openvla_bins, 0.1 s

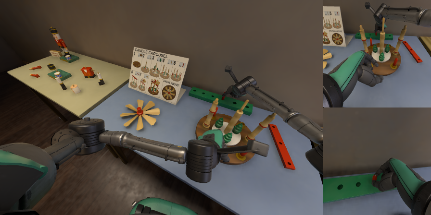R 380 -79 709, -21 34 92, 85 -40 34, 3, tips 15 32 125, 17 56 126, 6 44 71, -10 41 63, -21 40 57. L 214 149 405, 58 63 51, -14 70 -70, 19, tips 15 -23 124, 15 -71 125, 7 -44 75, -10 -40 67, -21 -39 60. Base. Head 15 41. Camera 539, -3 -69 -72

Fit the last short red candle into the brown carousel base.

128 124 123 128 128 128 0 128 128 128 128 128 128 128 128 128 128 128 128 128 128 128 128 128 128 128 128 128 51 128 128 128 128 128 128 128 128 128 128 128 128 128 128 128 128 128 128 128 128
